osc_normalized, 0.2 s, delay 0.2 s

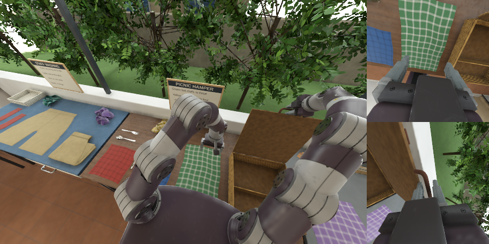R 639 -410 509, 60 1 -80, 80 0 60, 26. L 412 -42 302, 0 0 -100, 0 -100 0, 94. Base. Head 15 48. Camera 19 19 958, 64 17 -74, 26 -97 0

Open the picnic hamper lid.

[0.001, 0.005, -0.004, 0.000, 0.000, 0.000, 0.44, 0.000, 0.000, 0.000, 0.000, 0.000, 0.000, -1.00, 0.000, 0.000, 0.000, 0.000, 0.000]
